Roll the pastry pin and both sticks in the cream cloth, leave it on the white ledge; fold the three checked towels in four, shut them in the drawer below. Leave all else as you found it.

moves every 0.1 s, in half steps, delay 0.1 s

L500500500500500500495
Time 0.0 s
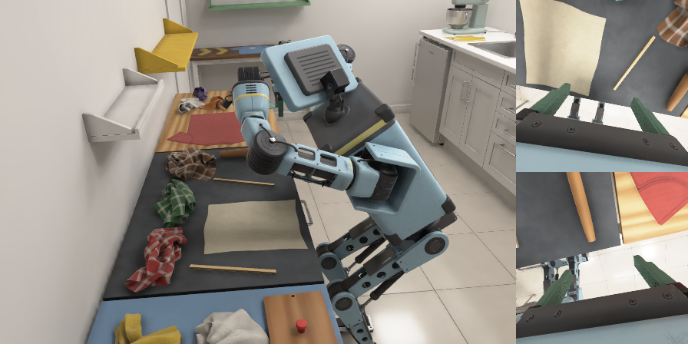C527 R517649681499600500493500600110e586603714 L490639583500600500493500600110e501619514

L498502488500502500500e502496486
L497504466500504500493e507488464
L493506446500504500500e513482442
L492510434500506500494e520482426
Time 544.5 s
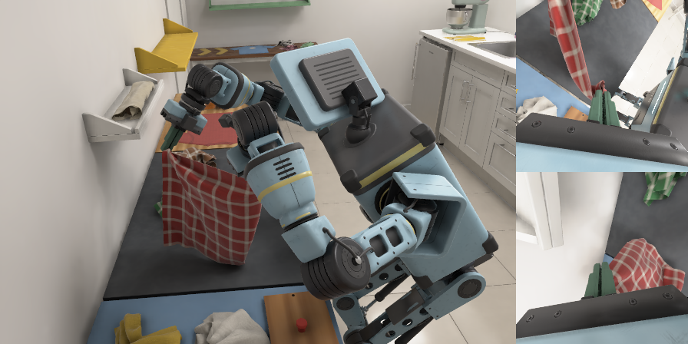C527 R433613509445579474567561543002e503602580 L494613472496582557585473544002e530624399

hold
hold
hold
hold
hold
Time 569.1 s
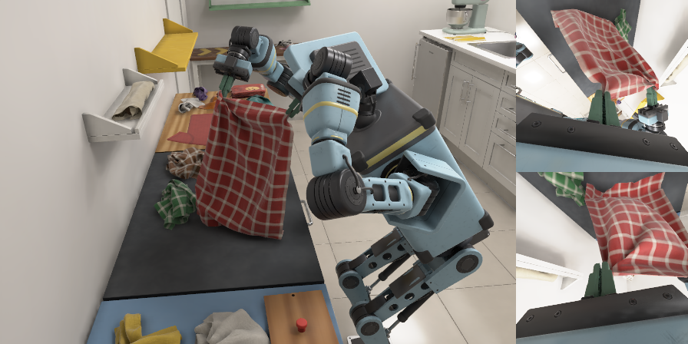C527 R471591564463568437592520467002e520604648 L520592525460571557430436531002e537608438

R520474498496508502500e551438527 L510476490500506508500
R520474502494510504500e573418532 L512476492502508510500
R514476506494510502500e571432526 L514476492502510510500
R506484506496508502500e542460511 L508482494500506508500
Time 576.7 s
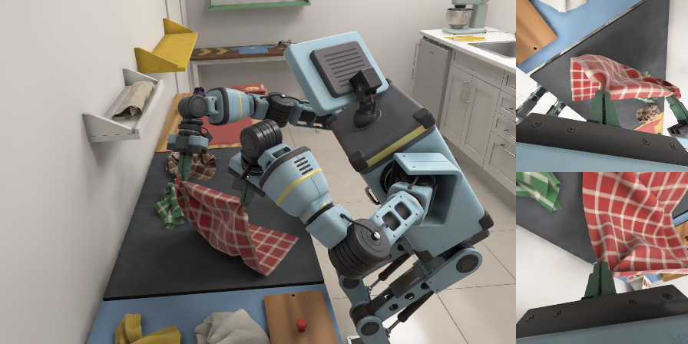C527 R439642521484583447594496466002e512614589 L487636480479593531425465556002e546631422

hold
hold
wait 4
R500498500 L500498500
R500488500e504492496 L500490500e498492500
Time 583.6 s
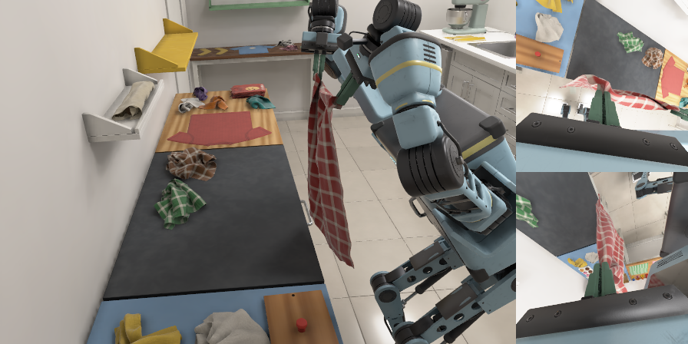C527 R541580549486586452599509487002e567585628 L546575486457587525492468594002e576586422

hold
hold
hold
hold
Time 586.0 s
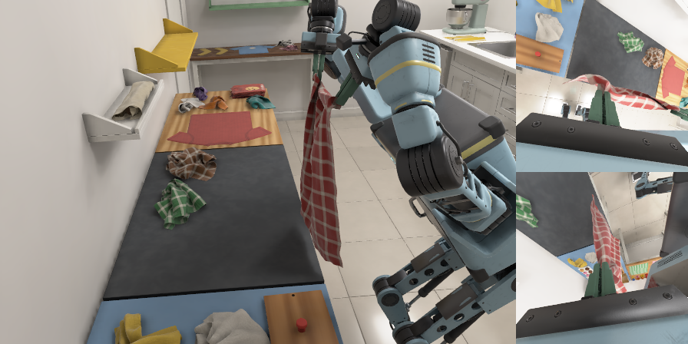C527 R540580550486586451599508487002e567585629 L545575487457587525492468595002e575586422

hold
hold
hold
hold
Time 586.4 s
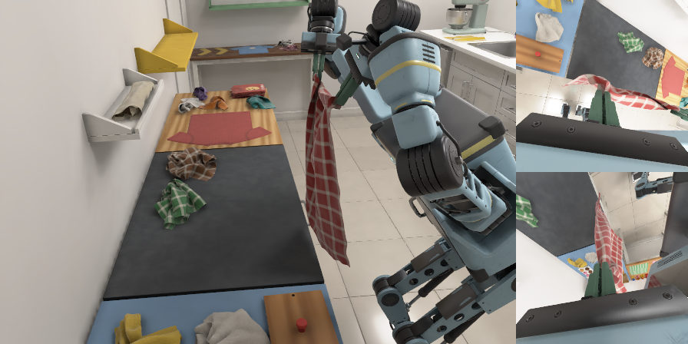C527 R540580550486586451599508487002e567585629 L545575487457587525492468595002e575586422

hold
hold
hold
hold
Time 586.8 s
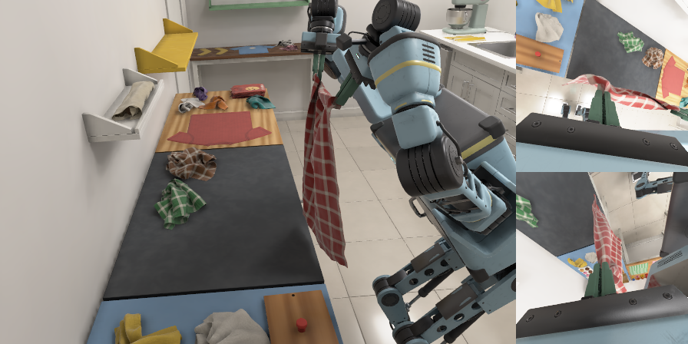C527 R540580550486586451599508487002e567585629 L545575487457587525492468595002e575586422

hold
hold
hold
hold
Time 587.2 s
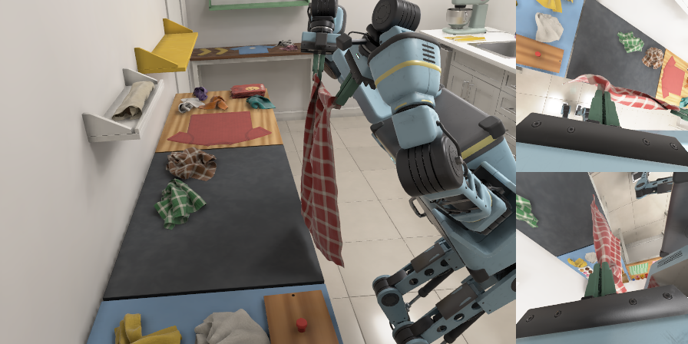C527 R540580550486586451599508487002e567585629 L545575487457587525492468595002e575586422

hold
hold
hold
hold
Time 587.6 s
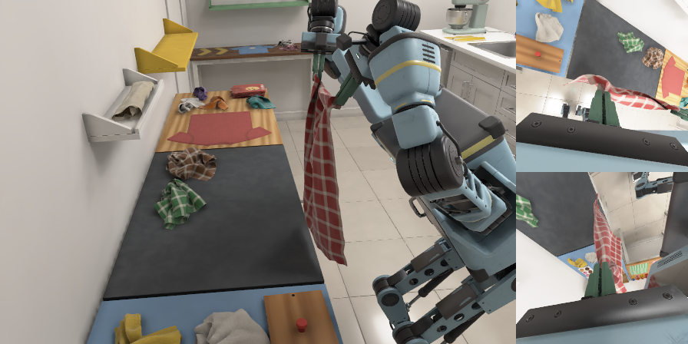C527 R540580550486586451599508487002e567585629 L545575487457587525492468595002e575586422

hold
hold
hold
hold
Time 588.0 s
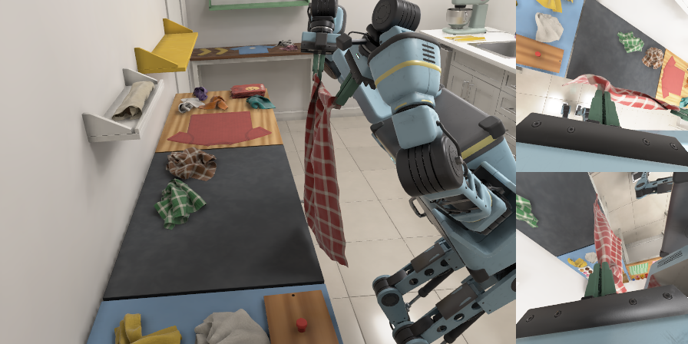C527 R540580550486586451599508487002e567585629 L545575487457587525492468595002e575586422

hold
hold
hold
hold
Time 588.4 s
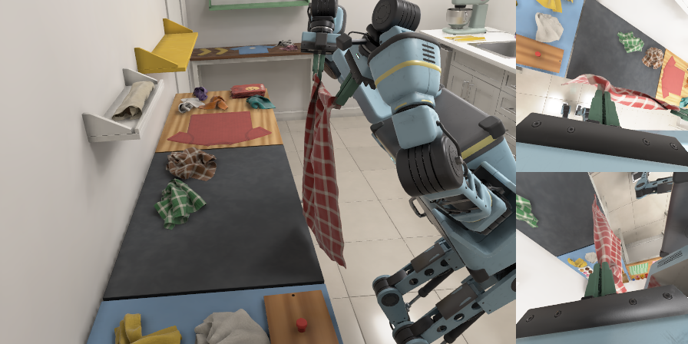C527 R540580550486586451599508487002e567585629 L545575487457587525492468595002e575586422

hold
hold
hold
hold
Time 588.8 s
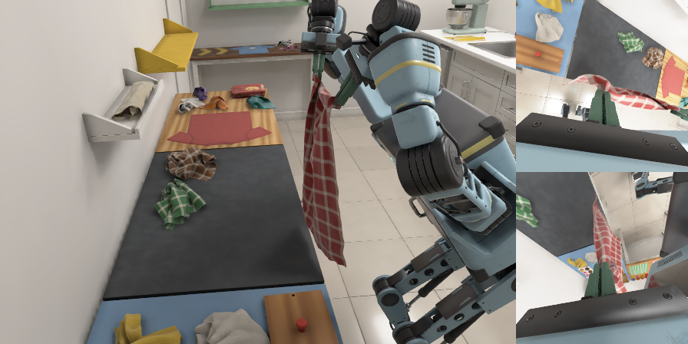C527 R540580550486586451599508487002e567585629 L545575487457587525492468595002e575586422

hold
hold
R508500500500496502500 L510500500
R518500502502492504500 L518502502
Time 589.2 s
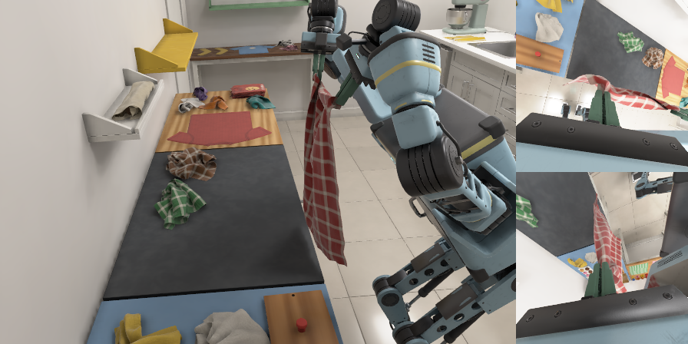C527 R541580550486586451599509488002e567585629 L545575487457587525491468595002e575586422

R526502503502492504500 L526502503
R528502503502492504500 L530502503
R526504503502492504500 L526502503
R522506501502492504500 L520506502
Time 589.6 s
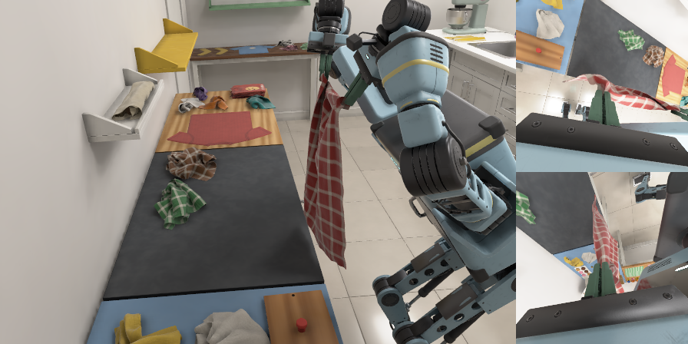C527 R547581551486587452599513494002e568586631 L551575487457587525492468595002e577586421

R512510500502494502500 L512510500
R504514500 L506516500500502498500
R502528500504500498500 L502530500500502496500
R500544502506502498500 L500544500498500494500
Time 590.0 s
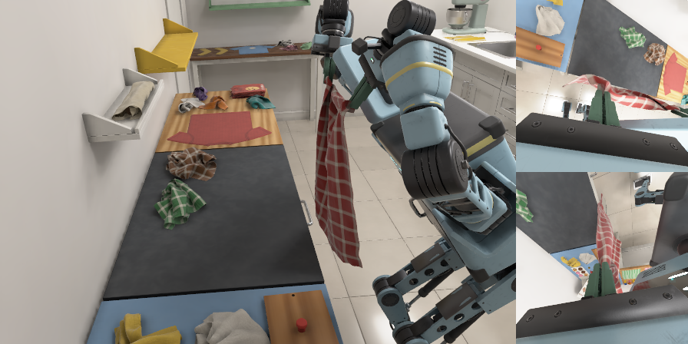C527 R549586551487588454599513497002e568587632 L553581487459588525491469595002e576588419

R498558500504502498500 L500558500
R500568500504502498500e503520526 L500568502496500496500e495530476
R500574500504502496500e513516528 L500574502496500496500e497532474
R500578500504502496500e515514528 L502578500498500496500
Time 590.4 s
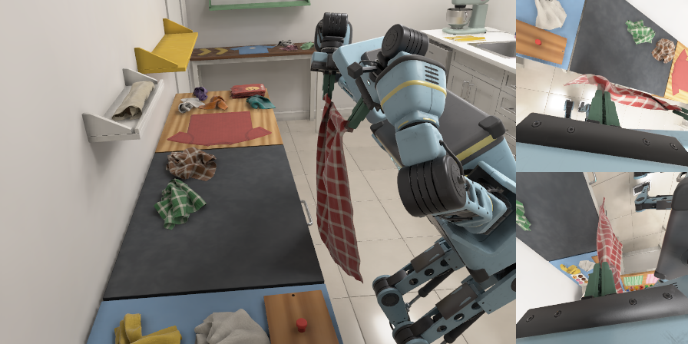C527 R549599551488589457599512495002e569591637 L553594488461589523490471595002e575594414

R500578500504502498500e515512526 L500580500498500494500
R500576502504502498500e515508522 L500576500
R500570502504504498500e516504518 L500570500496502496500
R498564502504504498500e514502512 L500564500496502496500
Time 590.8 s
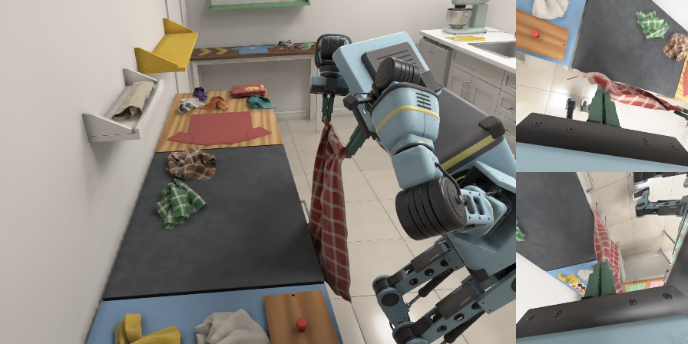C527 R549616551488591460599510493002e572593642 L553611488464591522490473596002e573603409

R492556500504504498500e508502508 L492556498498500496500
R484550500502504498500e500502502 L482550498
R470548497502504496500 L470548497498500498500
R456548497502504496500 L456548497498500498500
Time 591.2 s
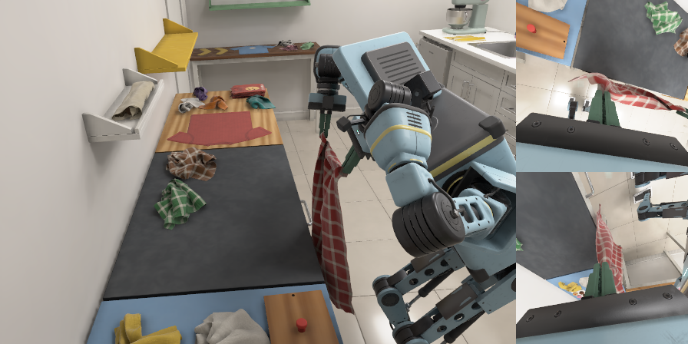C527 R545628550489592462599508490002e572594643 L549623487466592520489474596002e572609407

R444544497502504498500e462534489 L446544497498500498500
R440540497502506498500e454544485 L440538495498500498500
R440534497500506498500 L440532495
R440526497500506498500 L440526495
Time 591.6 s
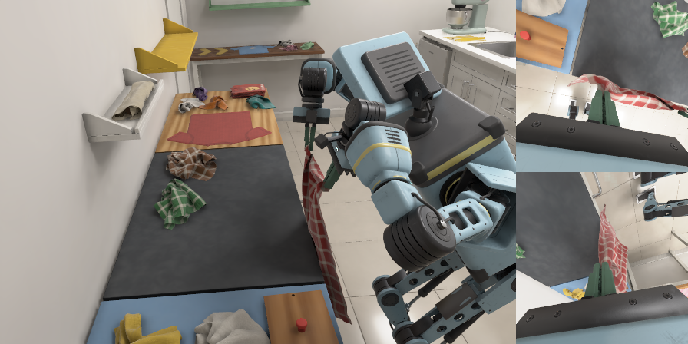C527 R532637550490592463599506487002e563602640 L536632486468593520488476596002e569616408

R444520497500504502500 L444520495
R446516495500504504500 L446514495500500502500
R444512495498504506500 L444512495502500504500
R444510497496504506500 L442510495502500506500
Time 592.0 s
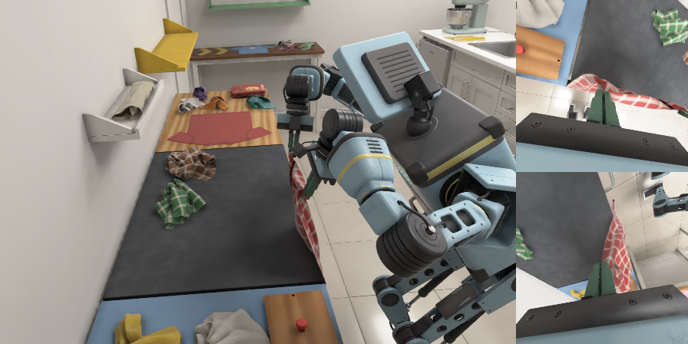C527 R519640549487592463598507483002e559604636 L524635485467592520489475596002e566620409

R442508497496502506500e488504488 L442510495502500506500
R442508497498502506500 L442508495502500504500
R442508497498504506500 L442506495502500504500
R440506495498504506500 L440506495502500506500e492502510
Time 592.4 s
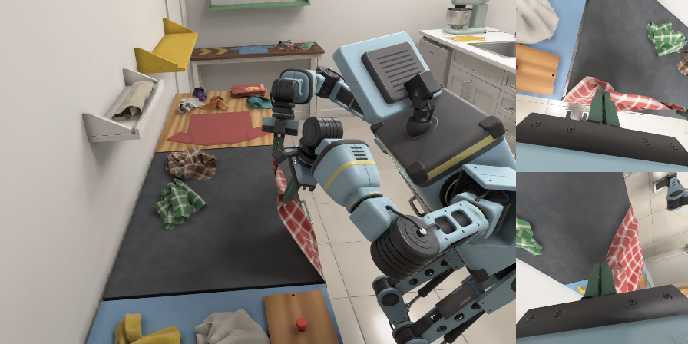C527 R506642548482591461598511481002e556606633 L511637484464591522490473596002e564623411

R440506495498504506500 L440506495502500506500
R442506497498504508500 L442504495502500506500
R444506497498502508500 L442506495502500506500
R442502497498502508500 L442506495502500506500
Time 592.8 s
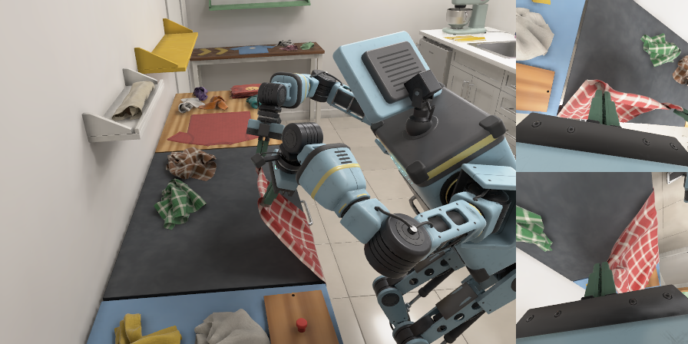C527 R493643547477589460596515479002e552608628 L498638483461589524491471595002e561624414

R440504497500502510500 L440504495500498508500
R438504496504502514500e487498472 L438502494496498510500
R436504496506502518500 L436502494496498512500
R434502494506502518500 L434502494496498512500
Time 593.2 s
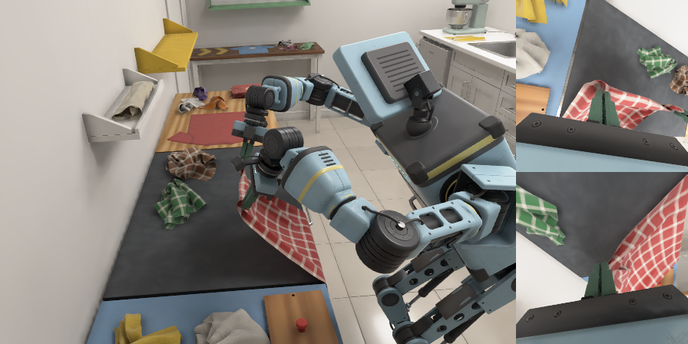C527 R479644546468587462594525478002e548608622 L484639482455586522491471595002e558624419

R432502494506502516500 L432504494496498512500
R430504494506500516500 L430504494496498512500
R432504494506500518500 L432504494496498512500
R436502494506502518500e487500462 L436502494496498512500
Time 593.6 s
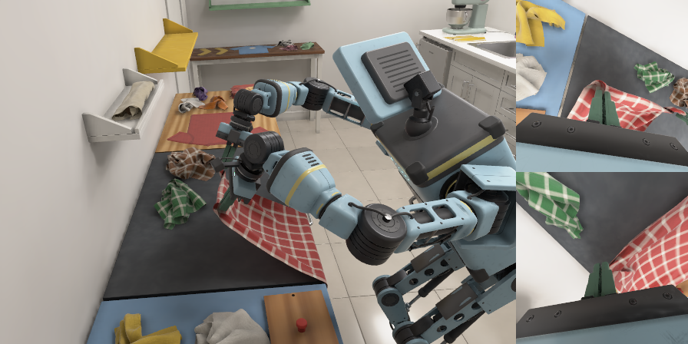C527 R464645545458584466590537479002e544611614 L468640481448583519492473596002e554624426

R442500497506502516500 L440500495496498512500
R446498497506500518500 L444500495496498512500
R450500497504500518500 L450500497496498512500
R456500497504502516500 L456500497496498512500
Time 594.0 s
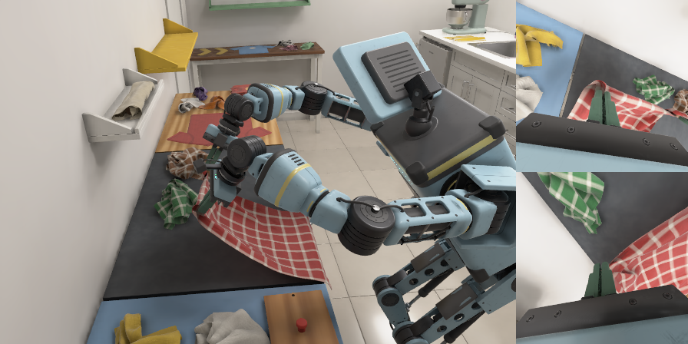C527 R452645544447579469585549480002e541612606 L456641481441579516493476597002e551624434

R466500497506502516500 L466500497496496512500
R474498497506502516500 L476500497496498512500
R486498498504500510500 L488498500
L496498500500500502500
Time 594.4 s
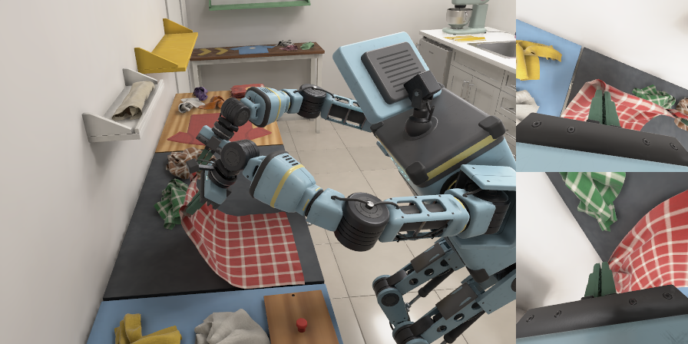C527 R446645543439575473580558481002e541613603 L450641480435575513493478597002e550624436

hold
hold
hold
hold
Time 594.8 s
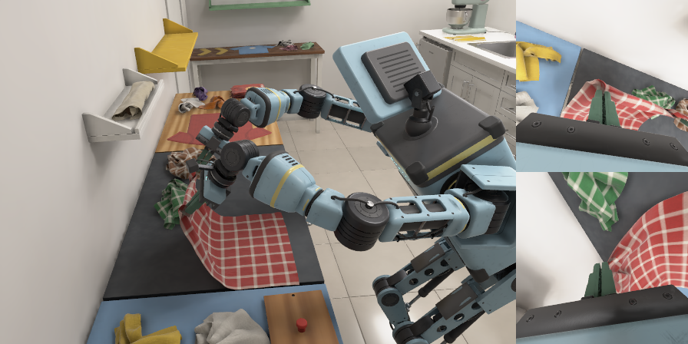C527 R446645543439575473579558481002e541613603 L450640480435575513493477597002e550624436

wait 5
R510500498492502488500 L510502498500500492500
R520502496487504476500 L522504497502502484500
R528502495485502472500 L532502497502504480500
R534504493485502472500 L538504493502504480500
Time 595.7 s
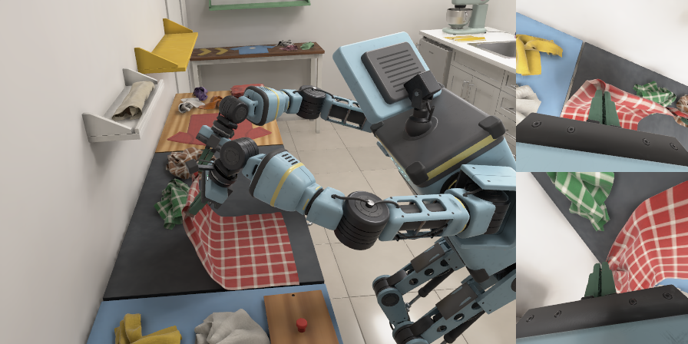C527 R451646542452581466588541475002e540614602 L456641479444581515492477597002e550623436

R538504493485504470500 L542504493502504480500
R540502493485504472500e502494504 L544504495502504480500
R542504493491506478500e504492512 L546506495502504484500
R542508497498506482500 L548512497502504486500
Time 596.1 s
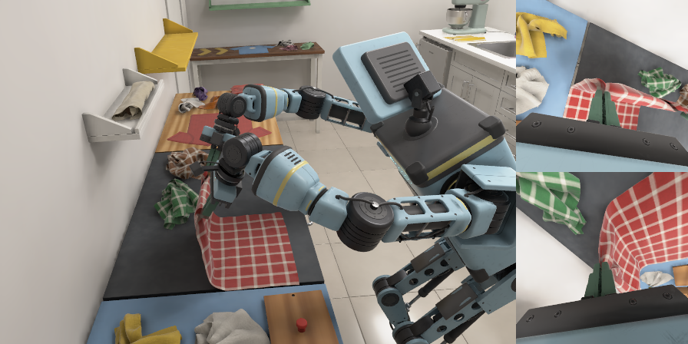C527 R458646541465585460592523469002e541613604 L464642478454587518492476597002e552623432

R544516495500506484500 L550516495502504486500
R548520495500508486500 L552520495502504486500
R550524495500508486500 L554524497500504486500
R552526495500508486500 L554526497500504488500
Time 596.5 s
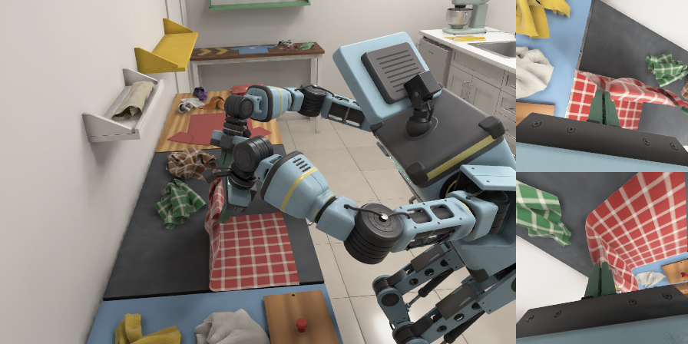C527 R469650540473589462592513464002e542613609 L476646477464591520492476597002e555626425

R550528495500508486500e507496522 L554530497502504488500
R548528495500506486500 L552530499502504486500
R544528497500506486500 L548530499500504486500
R540530499500506486500 L544530499500502488500
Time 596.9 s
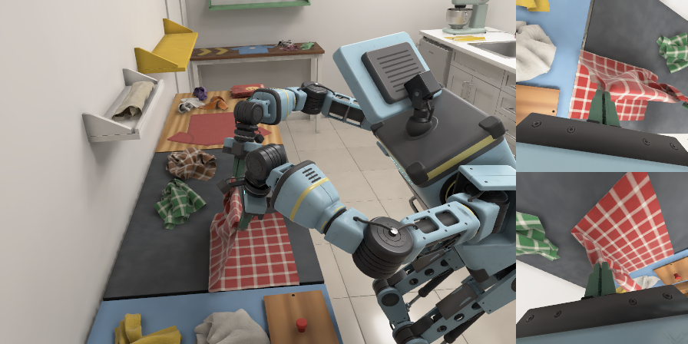C527 R480657539480591464591503459002e543613614 L487653477473594522493475597002e558630418

R538530499500504488500 L542532501498502490500
R538532499502504490500 L540534501498502492500
R536532499502504492500e504498510 L540536501498504492500
R536532499502502492500e510470502 L538538499498504490500
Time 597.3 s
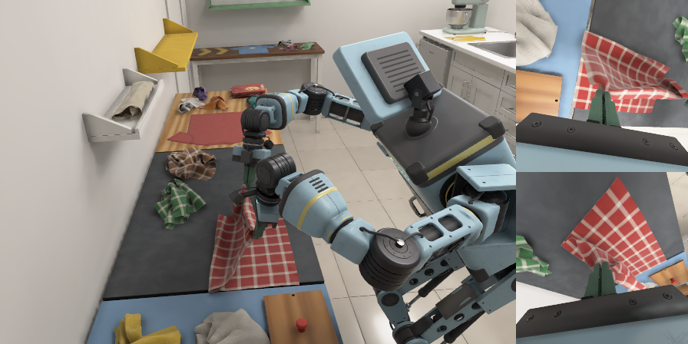C527 R488664539486593465590497456002e544614617 L496660477479596521493477597002e560634414

R534532499502502492500e514450494 L536538499498502490500e510510484
R532532501502504492500e514452490 L534538501498502492500
R530534501504504490500e510462486 L534538501496502492500
R528532503504504490500e508470486 L532540501496502492500
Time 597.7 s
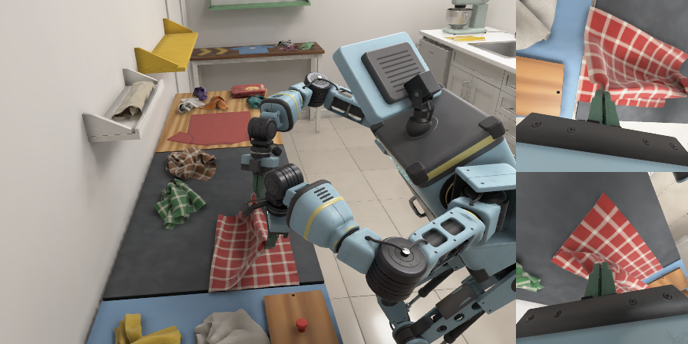C527 R496671539492594468588492454002e547605615 L504669477486597520493479598002e563637411

R526530501502504492500e506474484 L528536501498504492500
R526528501502504492500e506478486 L526534501498502492500
R524526501504504492500e506476480 L524532501498502492500
R522528501504506494500e507472474 L524534503496502494500
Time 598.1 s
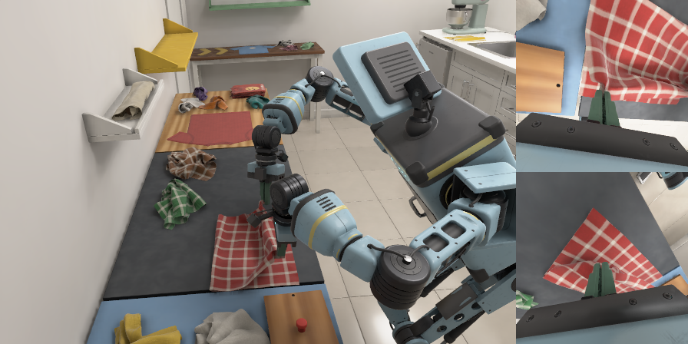C527 R501678539497595470586487451002e548599611 L510677477492598518493481598002e564640409

R522528501504506496500e507474474 L522534503496500496500
R520526502504506496500e507476474 L520530502496500496500
R520526502504506494500e505482474 L520530502496500494500
R516522502504506494500e503486474 L516526500496500494500
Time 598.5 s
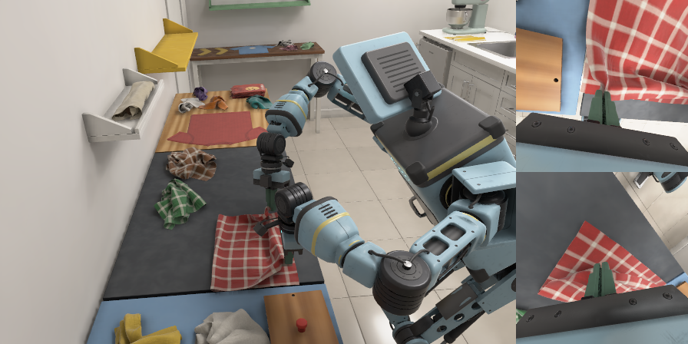C527 R506684539499596473583486446002e549594605 L515684477496599515493484598002e565643409

R512516502504506496500e503488476 L512520500
R508510502504506496500e502490480 L508514502498500496500
R504506502e500494488 L506508500
L502502500
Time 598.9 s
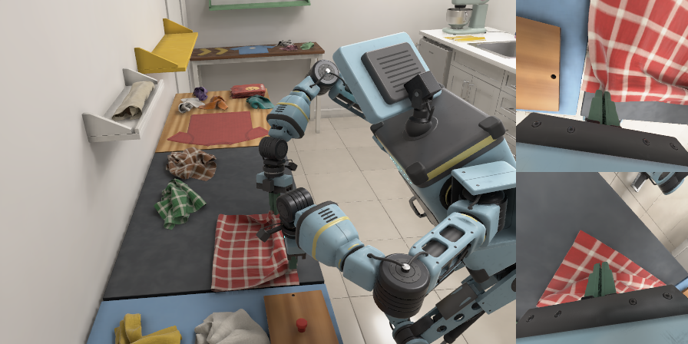C527 R508687539501597476581485443002e550592601 L517687477499599514492486599002e565644409

hold
hold
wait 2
R504502502 L502506502496502500500
R508504502 L504514504494502500500
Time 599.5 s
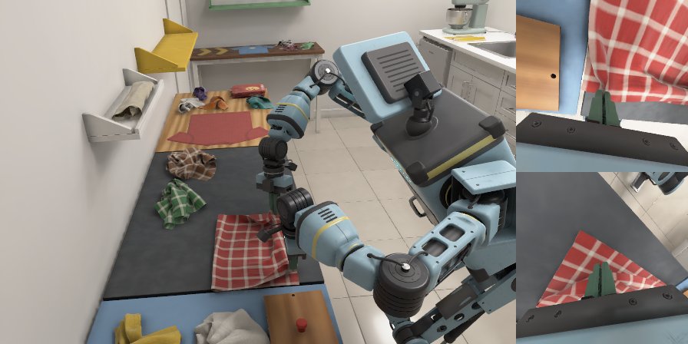C527 R508687539501597476581485443002e550592601 L517687477499599514492486599002e565644409

R510506504 L506520508492500500500
R510506506500500498500 L506522508494500500500
R508506506 L506518506494500500500
R506504504 L504514504494500500500
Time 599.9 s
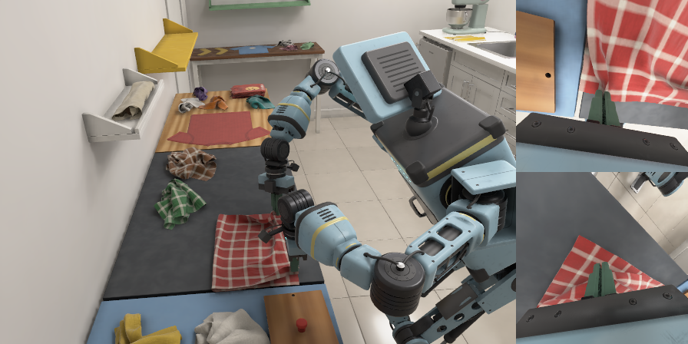C527 R510688540502597476581484443002e550592602 L518692479499600509493491599002e563645411

R504502502 L502508502
hold
hold
hold
R500500500500500500510 L500500500500500500510
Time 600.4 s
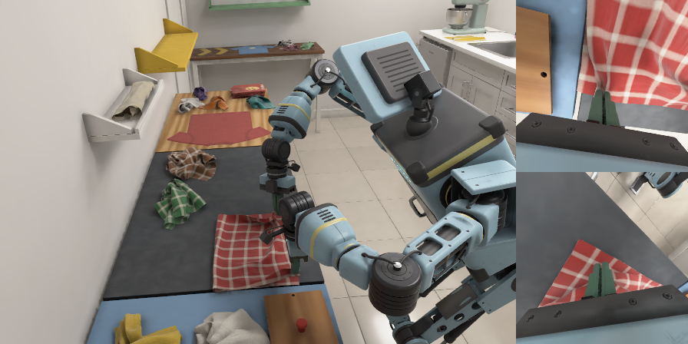C527 R511689541502597476581484443002e550591603 L518693479499600507493493600002e563646411

R500500500500500500506 L500500500500500500506
hold
hold
hold
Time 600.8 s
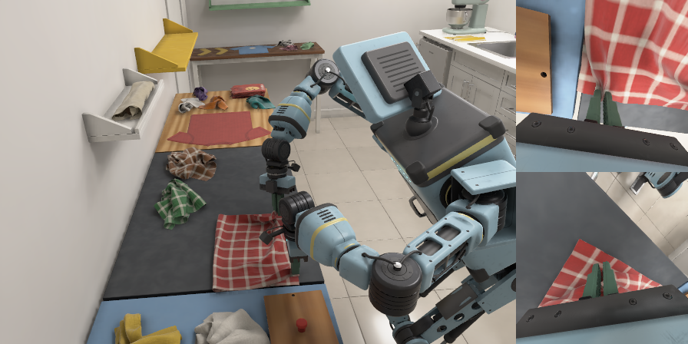C527 R511689541502597476581484443006e550591603 L518693479499600507493493600007e563646411

hold
R500500500500500500507 L500500500500500500507
hold
hold
hold
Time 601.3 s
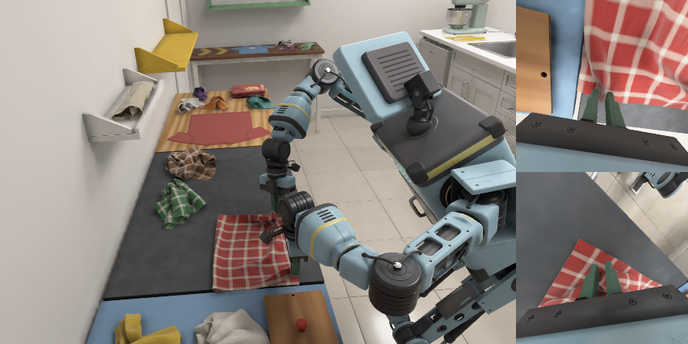C527 R511689541502597476581484443013e550591603 L518693479499600507493493600014e563646411

R500500500500500500504 L500500500500500500508
R502500502
R504498504500500500504 L500498500500500500509
R504496506
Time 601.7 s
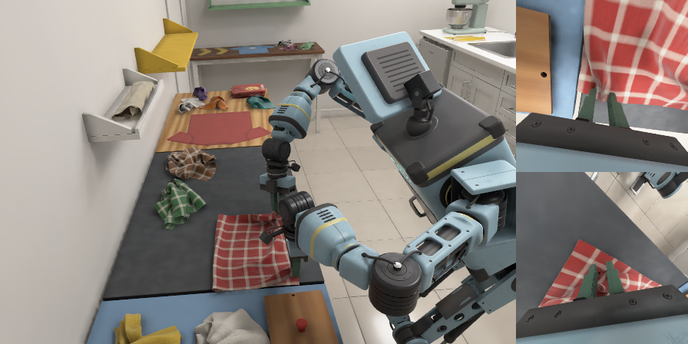C527 R511689541502597476581484443021e551591603 L518693479499600507493493600030e563646411

R506496508500498500500 L500496500
R510492512502488502500 L500488500496500500500
R510486514506478504500e505500520 L500478500494500500500
R510480516508472506500e503506528 L500468500494500498500
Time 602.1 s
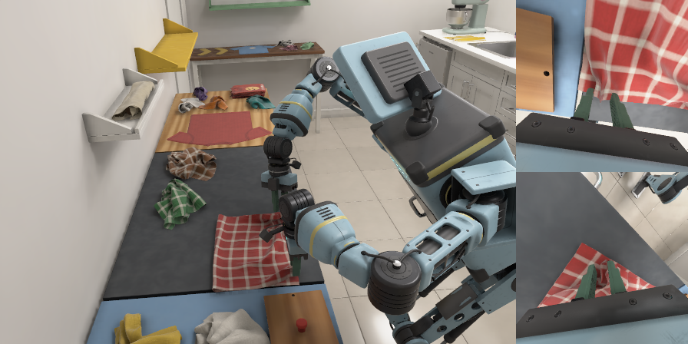C527 R513686544502598478586487450021e552590606 L518690479499600505493495600030e562644412

R510478518510470506500e503508530 L500462498494500498503
R508478516510468506500e503508526 L500462500494500500500
R506482512508470504500e500510520 L500470500494500500500
R502490508506482502500e500506512 L500482498
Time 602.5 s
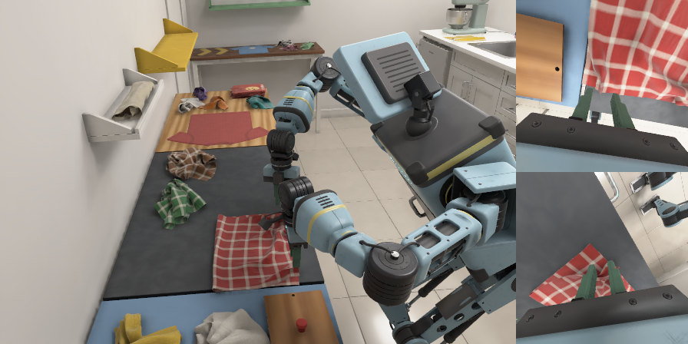C527 R515682547501599485596494471021e552592612 L519682479500600500493500600033e560640414

hold
R500500498
hold
B501500500
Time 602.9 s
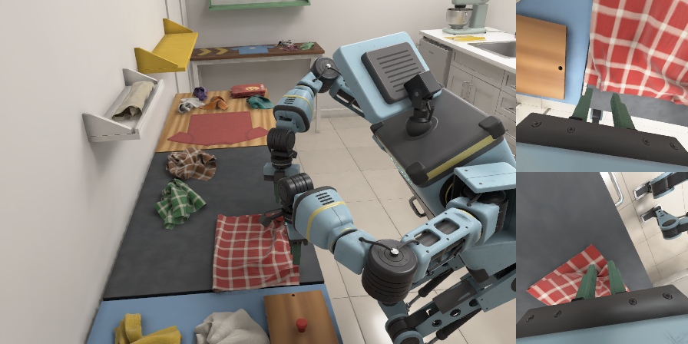C527 R515681547501599486596495474021e552593612 L519682479500600500493500600033e560639414

B510501500
B525502500
B539504500
R492506500 B546505500
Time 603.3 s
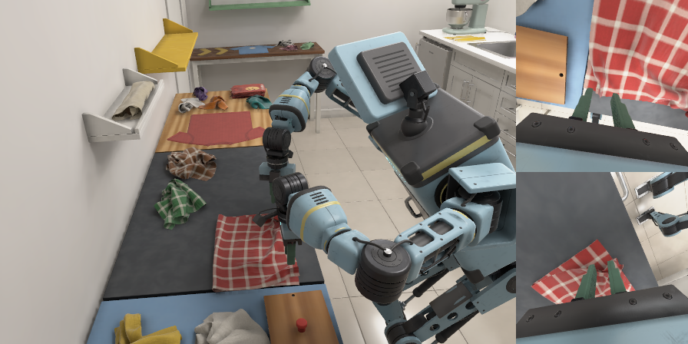C527 R506681546501599486596495473021e543592610 L509681477499600500493500600033e551639412

B544505499
B533503499
B517502500
hold
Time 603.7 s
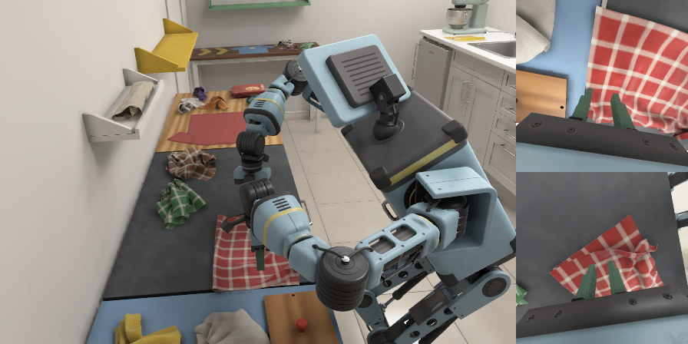C527 R490682543502599486596495473021e528593608 L493682475500600500493500600033e536639410

hold
hold
hold
hold
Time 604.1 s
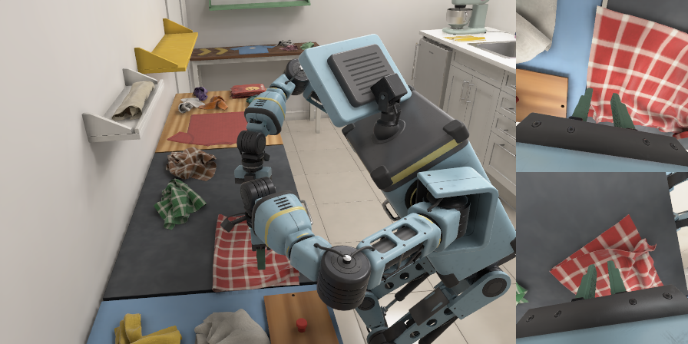C527 R491681543501599486596495473021e529593608 L495682475500600500493500600033e536639410

hold
hold
R506500498502486500503e496510506 L492500504
R510500494504472502500e490522512 L484500508
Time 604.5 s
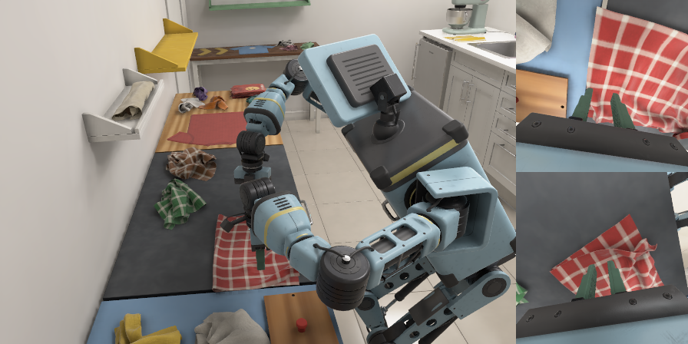C527 R492681543502599487598496480024e528593608 L493682475500600500493500600033e536639410

R512502492504468502500e488528514 L480500509
R516502492502468502500e490526512 L478498511
R518500488504468502500e490524508 L474498513
R518498486504468502503e488524502 L472498515
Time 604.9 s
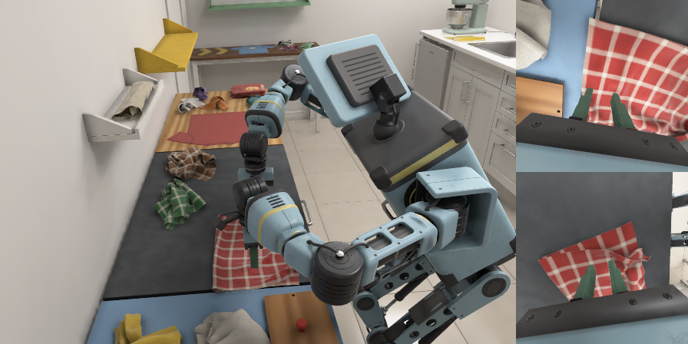C527 R495681541502599490600498502024e526599611 L489681478500600500493500600033e533639415

R520500487504468502500e490518498 L470500515
R522502487504468502500e494506492 L470500517
R522500483504468502500e496498486 L470498519
R522498481504468500503e496494482 L468498519
